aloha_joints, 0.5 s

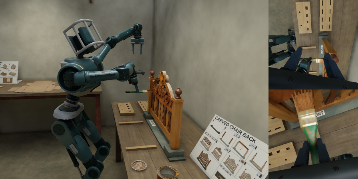R joints 95 -11 -90 81 -103 87 83, 425 160 979, 31 6 -95, 17 -99 -1, 20. L joints 155 51 -126 79 -56 115 -67, 399 370 1261, 0 0 -100, 100 0 0, 54. Torso joints 373. Base. Camera 523 -1380 1419, -8 96 -27, 100 9 2
[2.705, 0.894, -2.194, 1.384, -0.986, 2.012, -1.166, 0.49, 1.665, -0.183, -1.574, 1.417, -1.790, 1.515, 1.440, 0.18, 0.373, 0.000, 0.000, 0.000]

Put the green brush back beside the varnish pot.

[2.705, 0.894, -2.194, 1.384, -0.986, 2.012, -1.166, 0.49, 1.656, -0.095, -1.588, 1.628, -1.805, 1.525, 1.545, 0.00, 0.373, 0.000, 0.000, 0.000]
